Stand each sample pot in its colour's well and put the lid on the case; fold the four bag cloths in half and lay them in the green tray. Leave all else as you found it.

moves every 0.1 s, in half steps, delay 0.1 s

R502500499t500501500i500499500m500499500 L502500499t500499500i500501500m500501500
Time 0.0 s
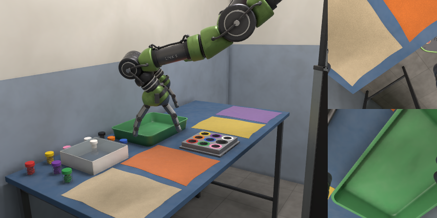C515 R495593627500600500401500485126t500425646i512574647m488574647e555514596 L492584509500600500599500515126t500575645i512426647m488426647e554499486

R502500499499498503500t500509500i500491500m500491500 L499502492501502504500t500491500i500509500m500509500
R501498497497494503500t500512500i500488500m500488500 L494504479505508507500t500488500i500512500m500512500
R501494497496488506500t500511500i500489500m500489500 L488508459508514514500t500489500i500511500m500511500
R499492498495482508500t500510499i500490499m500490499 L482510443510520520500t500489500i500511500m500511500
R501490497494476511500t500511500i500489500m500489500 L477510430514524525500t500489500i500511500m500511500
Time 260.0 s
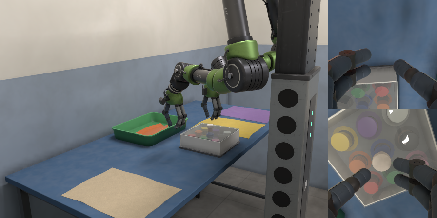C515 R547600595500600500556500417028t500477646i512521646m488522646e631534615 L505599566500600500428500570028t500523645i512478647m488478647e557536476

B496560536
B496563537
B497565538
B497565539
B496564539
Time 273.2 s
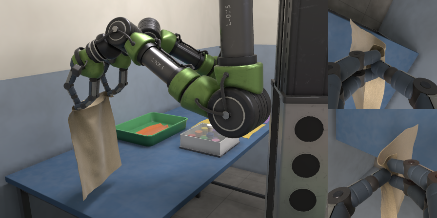C515 R451547512462592510589539477000t500502642i512514645m488515646e564540526 L438547465461592510410460519000t500495640i512489644m488491644e538541407

R442458503 L457460500
R444468507501494504500 L456472503
R453478507 L460480506500500502500
R465484507 L470488504
R480490504 L484492503
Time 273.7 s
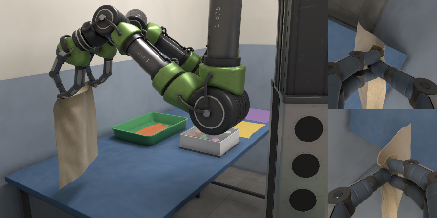C515 R439539513458591508589542482000t500502642i512514645m488514646e551541522 L429539465458591509411458518000t500495640i512489644m488491644e529541414

hold
hold
hold
hold
hold
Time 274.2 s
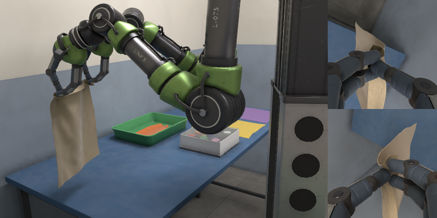C515 R437538513458590508589543482000t500502642i512514645m488514646e548541521 L428538465458590509411457518000t500495640i512489644m488491644e527541416

R502502498
hold
hold
hold
hold
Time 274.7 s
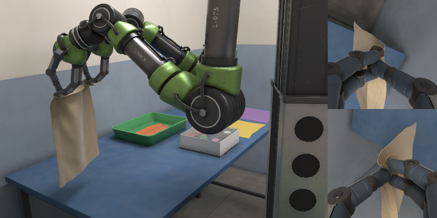C515 R437538513458590508589543482000t500502642i512514645m488514646e548541521 L428538465458590509411457518000t500495640i512489644m488491644e527541416

hold
hold
hold
hold
hold
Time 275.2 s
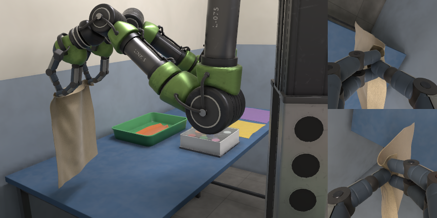C515 R437538513458590508589543482000t500502642i512514645m488514646e548541521 L428538465458590509411457518000t500495640i512489644m488491644e527541416

hold
hold
hold
hold
hold
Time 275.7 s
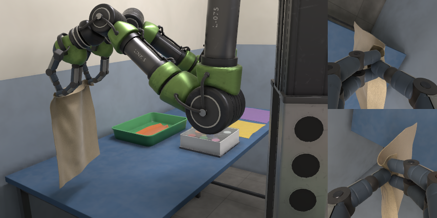C515 R437538513458590508589543482000t500502642i512514645m488514646e548541521 L428538465458590509411457518000t500495640i512489644m488491644e527541416

hold
hold
hold
hold
B500496498
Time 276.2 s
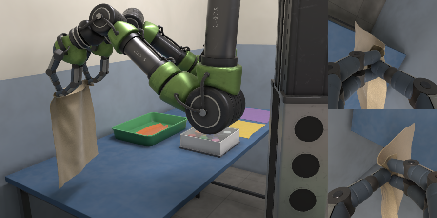C515 R437538513458590508589543482000t500502642i512514645m488514646e548541521 L428538465458590509411457518000t500495640i512489644m488491644e527541416

B500489493
B500479488
B500470483
B500463478
R506502507 B500456473
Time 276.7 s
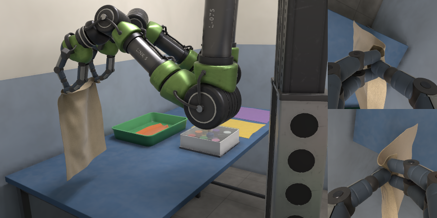C515 R441538528459590510588543479000t500502642i512514645m488514646e551541530 L430538480459590511412457521000t500495640i512489644m488491644e527541425

B500450470
B499445467
B499441465
B499438463
B499436462
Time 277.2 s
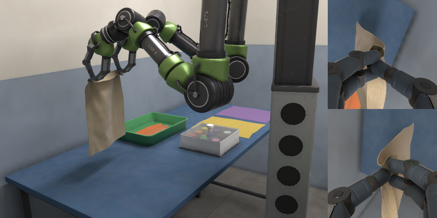C515 R457538571460590515585543468000t500502642i512514645m488515646e566541558 L440538526460590516415457532000t500495640i512489644m488491644e529541457

B499435461
B499435461
B499437462
B499440464
B499444466
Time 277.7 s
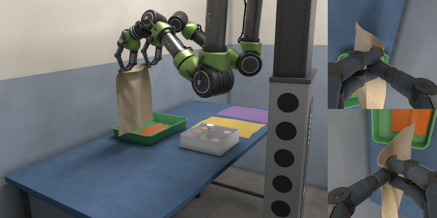C515 R486539625463590521578543455000t500502642i512514645m488515646e593541596 L461538582463590522422457545000t500495640i512489644m488491644e539541503

B499448469
B500454473
B500462477
B500469481
B500477486
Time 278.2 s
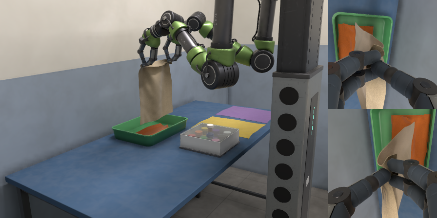C515 R506539653465590524574543448000t500502642i512514645m488515646e609541613 L478538613465590525426457553000t500495640i512489644m488491644e547541524

B500485492
B500494496
hold
hold
hold
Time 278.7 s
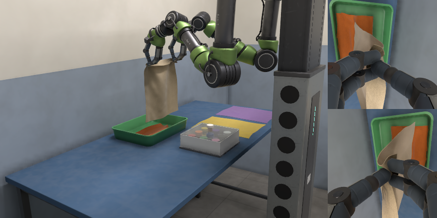C515 R511538659466590526572543446000t500502642i512514645m488515646e615541618 L482538619466590526428457554000t500495640i512489644m488491644e550541532

hold
hold
hold
hold
hold
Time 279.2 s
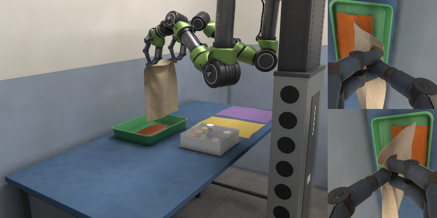C515 R511538659466590526572543446000t500502642i512514645m488515646e615541618 L482538619466590526428457554000t500495640i512489644m488491644e550541532

hold
hold
hold
hold
hold
